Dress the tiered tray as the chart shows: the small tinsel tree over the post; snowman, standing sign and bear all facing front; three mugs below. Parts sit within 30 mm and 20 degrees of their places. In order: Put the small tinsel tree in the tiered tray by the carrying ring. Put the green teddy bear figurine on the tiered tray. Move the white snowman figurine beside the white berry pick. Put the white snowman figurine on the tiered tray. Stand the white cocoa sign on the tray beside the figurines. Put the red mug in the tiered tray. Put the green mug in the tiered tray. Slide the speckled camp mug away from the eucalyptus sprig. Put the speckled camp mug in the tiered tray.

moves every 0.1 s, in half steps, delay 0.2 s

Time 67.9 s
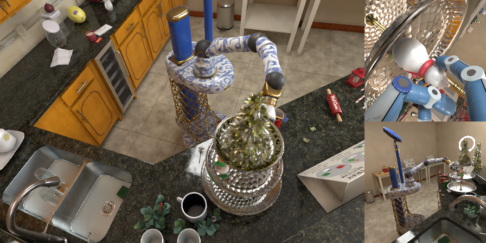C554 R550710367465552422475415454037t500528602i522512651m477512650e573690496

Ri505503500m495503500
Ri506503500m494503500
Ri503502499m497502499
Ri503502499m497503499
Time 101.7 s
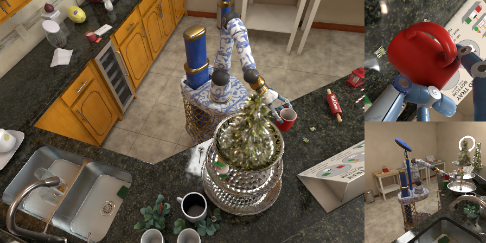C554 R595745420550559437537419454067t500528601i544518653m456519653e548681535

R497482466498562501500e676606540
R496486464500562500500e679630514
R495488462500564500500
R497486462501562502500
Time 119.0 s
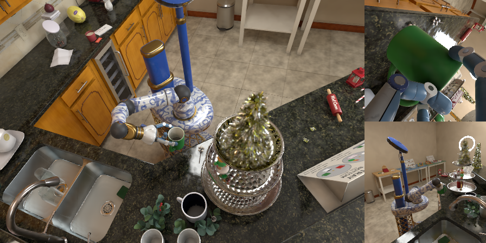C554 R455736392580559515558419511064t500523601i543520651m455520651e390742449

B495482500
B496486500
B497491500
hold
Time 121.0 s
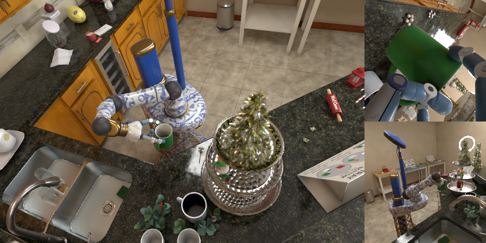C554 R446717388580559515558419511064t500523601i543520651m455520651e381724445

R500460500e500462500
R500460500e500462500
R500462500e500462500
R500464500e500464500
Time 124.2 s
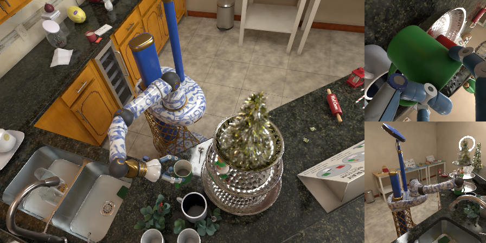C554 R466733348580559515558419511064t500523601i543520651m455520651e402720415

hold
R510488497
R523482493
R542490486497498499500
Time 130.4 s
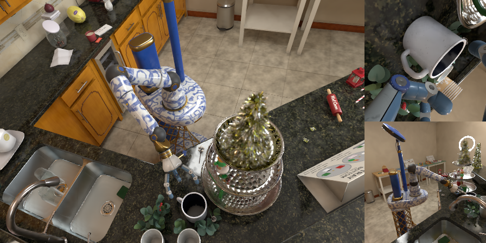C554 R469751339533566432528425441094t500523601i561536647m438535647e406673440

hold
Rt500500508i504502500m497502500
Rt500491520
Rt500488521i504502500
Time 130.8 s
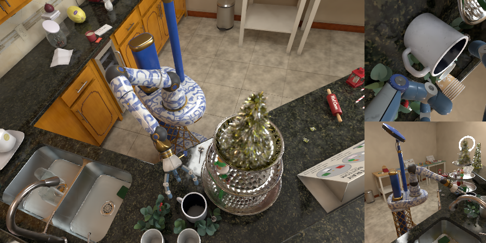C554 R469751339532566432528424441095t500523602i562536647m438536647e406673439

Rt500491511i502501500m497502500
Rt500489511m497502500
Rt500488509m497502500
Rt500488509m497502500
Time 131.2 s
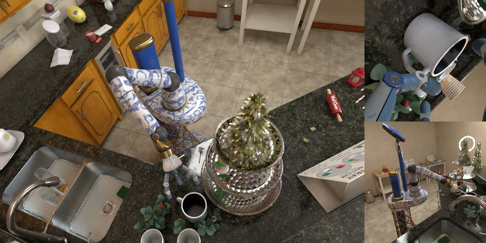C554 R469751339532566432528425440094t500511622i566538646m433538647e406673439

Rt500486510m498501500
Rt500477515
Rt500478512
Rt500478509
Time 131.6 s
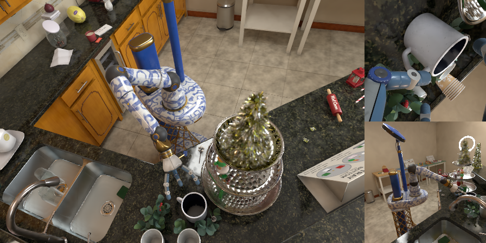C554 R469751339532566432528425440093t500494637i566538646m430540647e406673439

Rt500478506
R502500499t500478505
R513506494t500479502
R525516488500502500500t500482500
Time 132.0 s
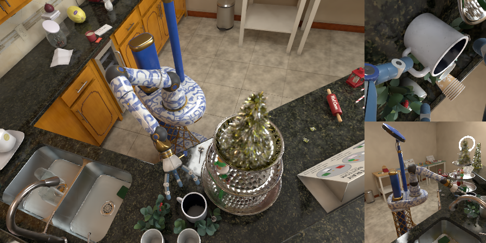C554 R470751339532566432528425440112t500465648i566538646m430540647e406673439

R531526476500504500500t500484498
R531532467t500489498
R525536465
R521534465
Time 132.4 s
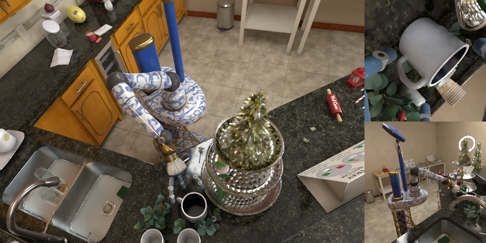C554 R475757334531566431527425440126t500445647i566538646m430540647e406680431

R514528471t500501500
R509522478
R505512488t500502500
Ri502498500
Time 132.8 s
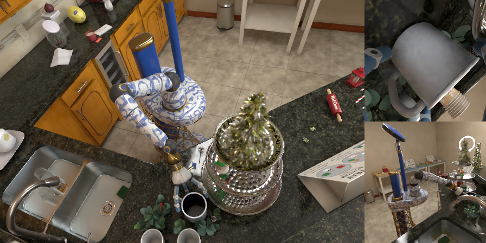C554 R479764327531566431527425440126t500444646i566539647m430540647e408687423

Ri501499500
Rt500501500
Ri501500500m501499499
Rm510494503
Rm515491505
Ri501501500m515491504
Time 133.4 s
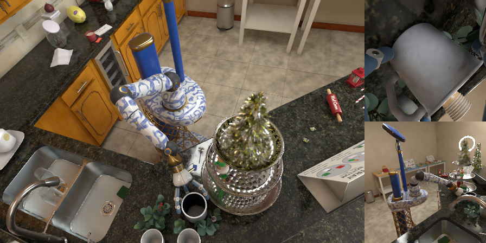C554 R479763327531566431527425440123t500445646i566538647m433539647e408688422

Ri492495502m515491503
Ri491495502m512494502
Rt500499500m498502498
Rm501501498
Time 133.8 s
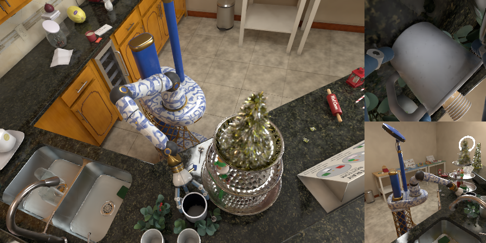C554 R479763327531566431527425440110t500445646i561535648m445531651e408688422

Rt500498500m509496500
Rt500498500i497499500
Rt500498500i498499500m508496501
Ri497500500
Rm506497500
R501498502
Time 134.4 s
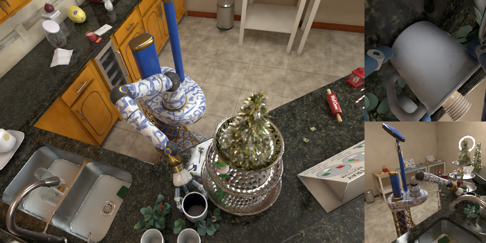C554 R479763327531566431527425440111t500442646i561534648m445530649e408688422

R503486510
R502468521
R501448533
R494434538
R474422533i498499500m504500500
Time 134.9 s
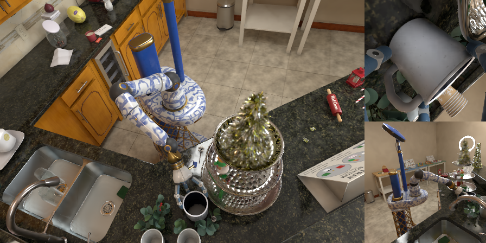C554 R479757331531566431526425440107t500442646i559534648m447527649e408682427

R454418529
R466432544
R488454557
R501476551
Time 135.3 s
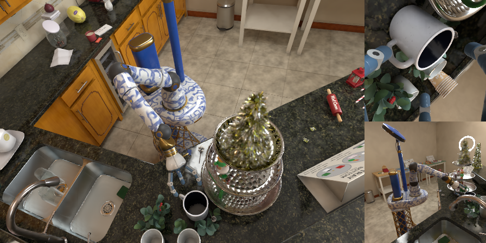C554 R473741340531565431526424440104t500442646i557533648m451527649e411666443

R504488536
R504496518
hold
R500500500
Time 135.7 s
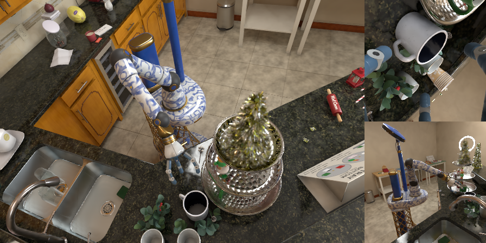C554 R474737348531566431527424440104t500442646i557533648m451527649e413661452

hold
B499500500
B493499500
B481498500
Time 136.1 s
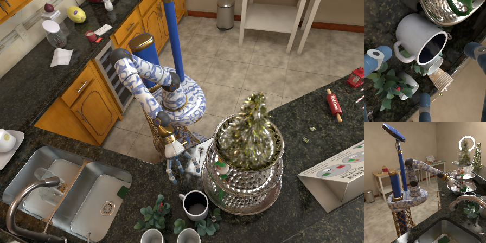C554 R474737348531566431527425440104t500442646i557533648m451527649e413661452

B467497500
B456496499
B448495499
B443494499
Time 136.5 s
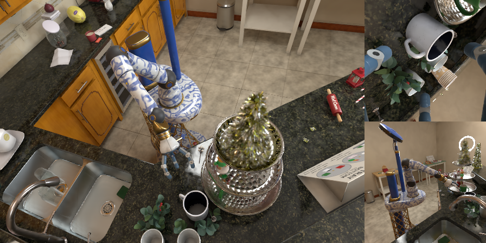C554 R464737357531566431527425440104t500442646i557533648m451527649e404661461

B440494499
B441494499
B445494500
B453495500
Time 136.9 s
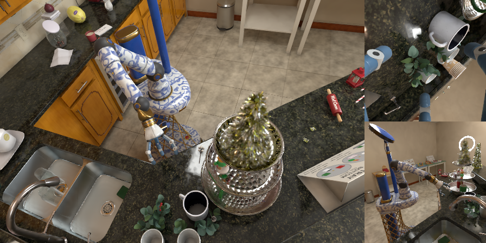C554 R445737376530566431526425440104t500442646i557533648m451527649e385661479

B464497499
B476498499
hold
hold
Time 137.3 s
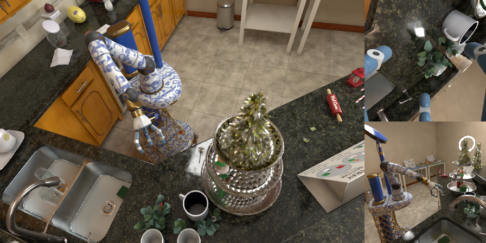C554 R433737387530565431526424440104t500442646i557533648m451527649e374661491

hold
hold
hold
hold
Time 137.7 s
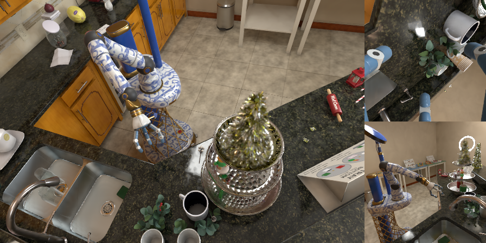C554 R433737387530566431526425440104t500442646i557533648m451527649e373661491

hold
hold
R518498505
R538498508500498500500
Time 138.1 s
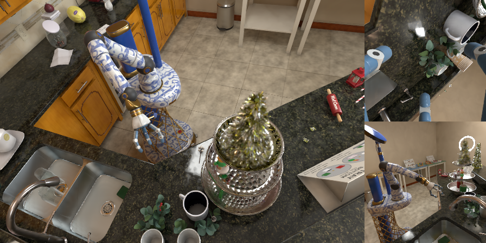C554 R433737387530566431526425440104t500442646i557533648m451527649e373661491

R562496516
R579496526500498500500e535488485
R597494535e536490478
R605494537500496500500
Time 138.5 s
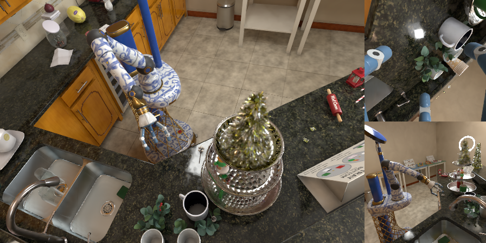C554 R446737391531566431527425440104t500442646i557533648m451527649e380658489

R609494540
R608492543
R608492543500496500500
R607494541
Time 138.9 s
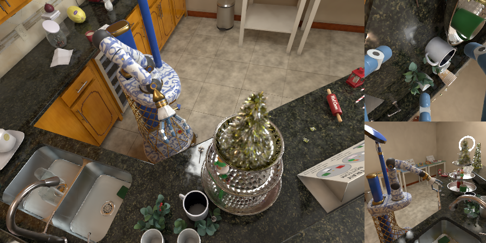C554 R469735399532566432528425440104t500442646i557533648m451527649e391656483

R607494541499496498500
R604494540
R596494537502496499500e557512467
R582494531e549514469
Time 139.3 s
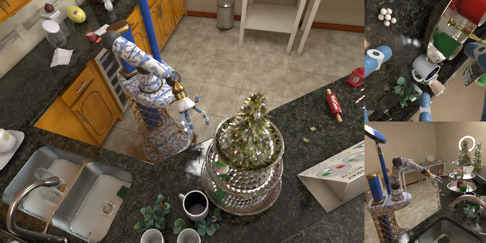C554 R493734408534565432529424442104t500442646i557533648m451527649e405655476

R558496523e537510480
R537498515
R517498507
R505498502
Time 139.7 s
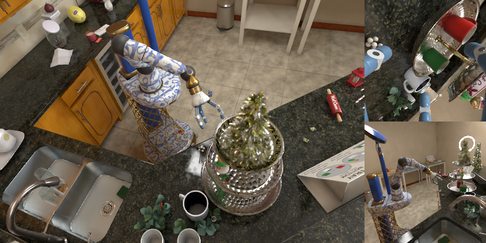C554 R507733413535566433530425441104t500442646i557533648m451527649e413658471

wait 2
Rt500520500i488493501m514493499
Rt500513502i485491501m515492499
Rt500516501i485491501m515492499
Rt500524494i485491500m512493498
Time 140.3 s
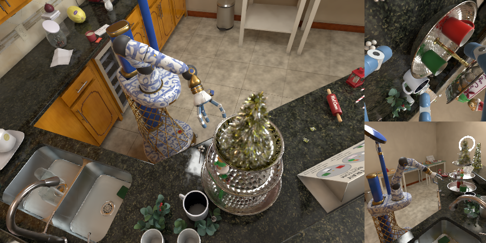C554 R508733413535566433530425441090t500451647i552530649m457525649e414658471

Rt500526492i485491499
Rt500525490i488493498
Rt500521490i492495498
Rt500518491
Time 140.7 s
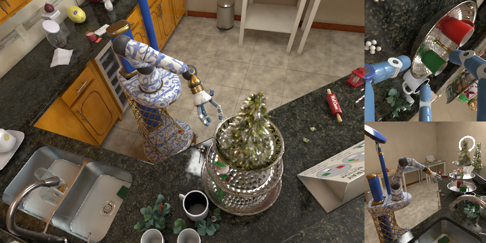C554 R508733413535566433530425441047t500478642i534520649m471517647e414658471

Rt500515492
Rt500514492
Rt500513493
Rt500512493
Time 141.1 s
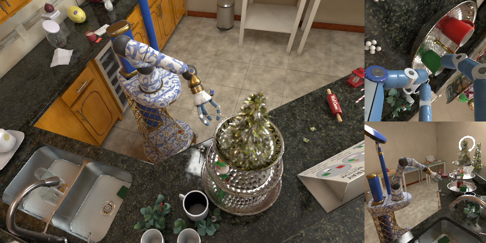C554 R508733413535566433530425441028t500499631i528516647m472516647e414658471

R498500496t500512492
R488504484500496500500t500512487
R475510468500492500500t500513485
R457516445500486500500t500510488
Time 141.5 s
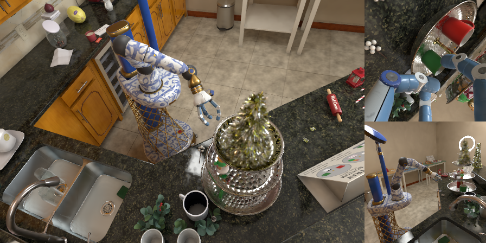C554 R507733412535566433530425442037t500515622i528516647m472516647e413658471

R446524426499482498500t500506491e441526476
R434528412497480499500t500502495e434536470
R429530406500478500500t500501496e434540470
R426530405500478500500t500500496e438544470
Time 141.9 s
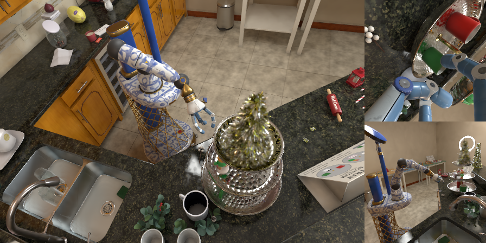C554 R497738399542565437536424446045t500527607i528516647m472516647e401663466

R426530405499478498500t500500496e435562463
R427530402499478498500t500500496e417598449
R427530402497478499500t500500496e411634441
R434528412497478499500
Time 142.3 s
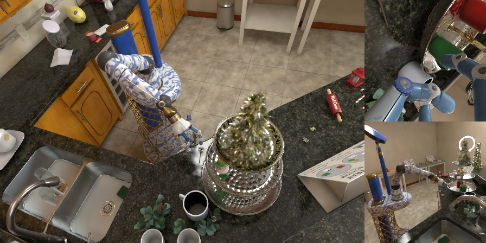C554 R482744379552565445545424452045t500527602i528516647m472516647e386679457

R443524425497480499500t500500499
R460518446498486501500
R474514466498492501500t500501502
R488506484
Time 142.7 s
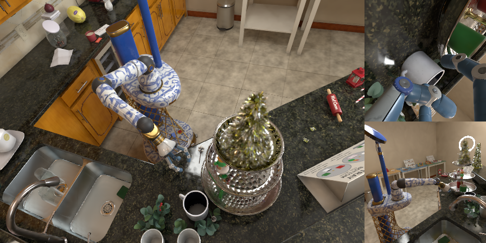C554 R468750361561564453551424460045t500527599i528516647m472516647e375704449

Rt500501502
Rt500500502
R501500502500500500500t500500501
R500500500
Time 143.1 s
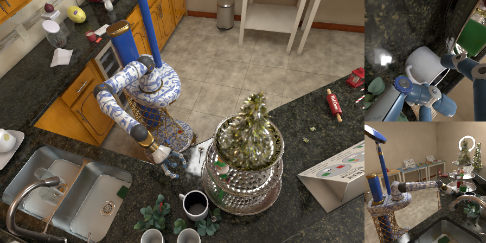C554 R466751358562564455552423462046t500528601i528516647m472516647e375706448

hold
B500499500
B502491500
B506478500
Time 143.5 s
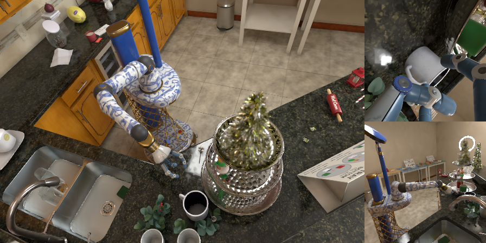C554 R466751358562564455552423462046t500528602i528516647m472516647e375707448

B511465500
B513459501
B512460501
B509468500
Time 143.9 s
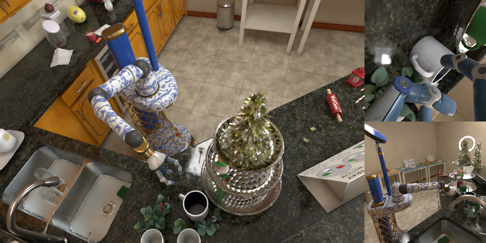C554 R458751346562564455552423462046t500528602i528516647m472516647e367706436

B506480500
hold
hold
hold
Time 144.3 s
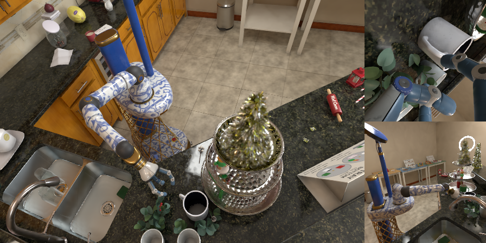C554 R452751338562564455552423462046t500528602i528516647m472516647e362707428

hold
hold
hold
hold
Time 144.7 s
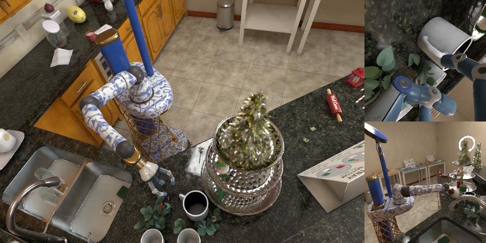C554 R453751338562564455552423462046t500528602i528516647m472516647e362706428

hold
R513506498500496500500
R530516497500490500500
R539526489500490500500
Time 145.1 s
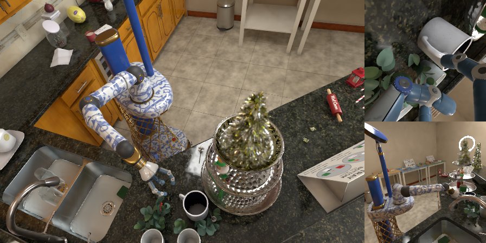C554 R454752338563564456553423463046t500528602i528516647m472516647e362707428

R539530485500494500500
R539534483
R537534480
R529526481498500501500
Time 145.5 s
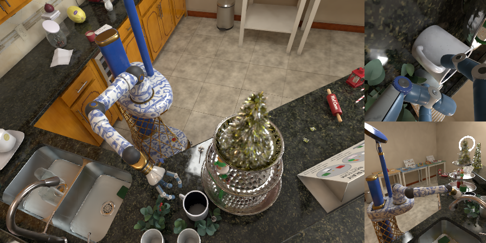C554 R462758335565564459554424465046t500528602i528516647m472516647e370713423

R521520488
R511510495
hold
hold
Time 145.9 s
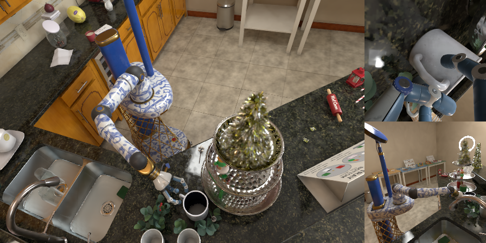C554 R467763332564564459554424465046t500528602i528516647m472516647e375716420

hold
Ri492495500m508496500
Ri494497502m506497502
Ri494497501m506497501
R500500500i493496501m507496501
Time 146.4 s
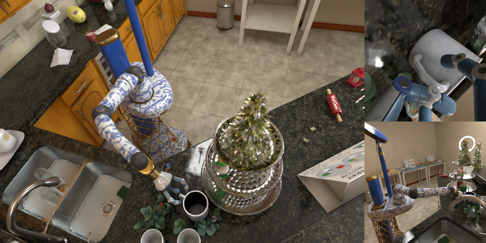C554 R467763332564564459554424466042t500528602i525514647m475514647e375716420

Ri491495499m508495499
Ri491495499m509495499
Ri490494498m510494498
Ri490494497m510494497
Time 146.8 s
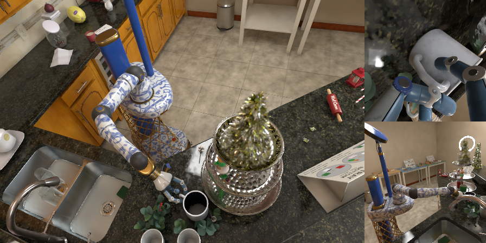C554 R467763332564564459554423466029t500528602i517510648m483510648e375716420

Ri490494496m510494496
Rm511494495
Ri491495496m511494494
Ri488495494m512494493
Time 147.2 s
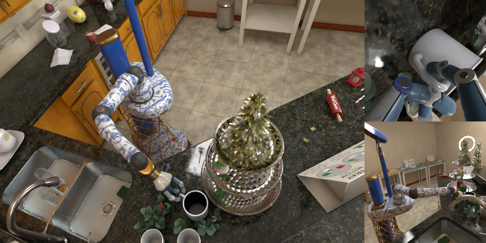C554 R467763332564564459554423466017t500528602i509504646m490505647e375716420

R496500502t500500498i488495494m512494493
R489498510t500499498i493498496m507497497
R479498521t500499498i496500498m504499499
R473498527t500499498i497500499m503501499e463494516
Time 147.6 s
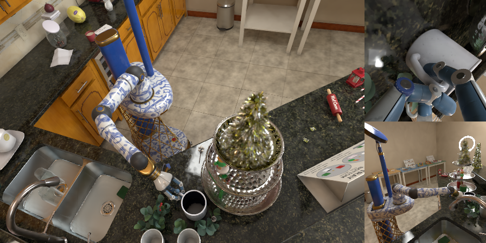C554 R467763332564564459554423466011t500528601i506502645m494501644e374715420

R472500529t500500499i497500499m502501499e461498517
R472500529t500500501
R472498529t500501501
R474498528t500501502i497499498
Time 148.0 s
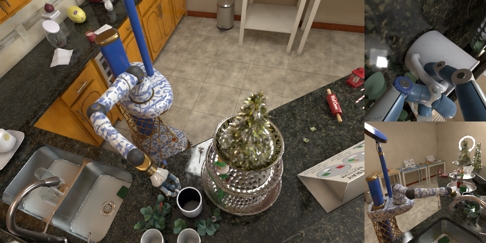C554 R461763338564564458554423466012t500527599i506503646m494503645e366713424

R474498528t500501502
R475498526i496499497m504499498
R479498521t500499498m503499498
R488498512i497499498m503499499
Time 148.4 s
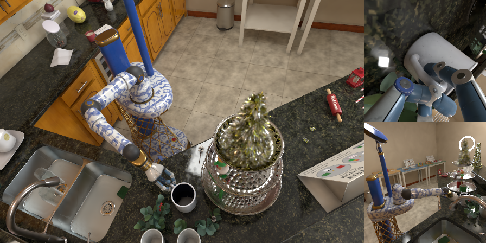C554 R455762344564564458554423466013t500528602i506503646m493503645e359711429

hold
hold
Ri497499499
Rt500500501i507505501m494505500
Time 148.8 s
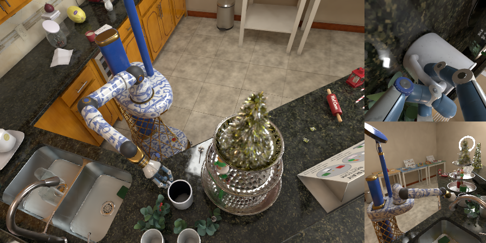C554 R453762347564564459554424466012t500527599i506503645m493503646e357710430

Ri506504500
Rt500501502i506504500
Rt500501502i506504500m494504500
Ri507504500m493504500
Rt500500498i508505500m492504500
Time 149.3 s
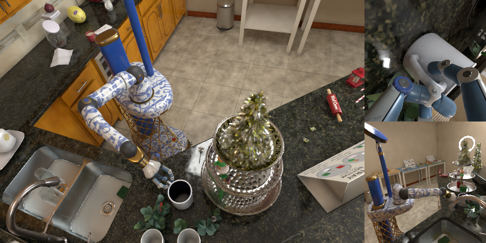C554 R453762347564564459554424465022t500528601i513507645m487507645e357710430

Rt500499497i509505501m491505501
Rt500499498i510506502m490505502
Ri508505501m492505501
hold
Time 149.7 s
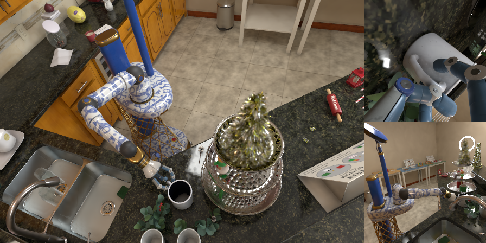C554 R453762347564564459554424465034t500528599i521512646m479512646e357710430

Rt500500501m495503500
R500500500m494505500
Rt500501502m493506501
R498498501m493506501
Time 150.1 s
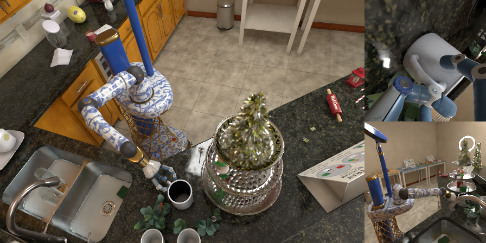C554 R453762347564564459554424465044t500527600i527516646m473515646e357710430

R488486508t500501502m496505501
R477474516m500503501
R475466521500508500500m504498500
R484466521500518500500m505496500e492438529
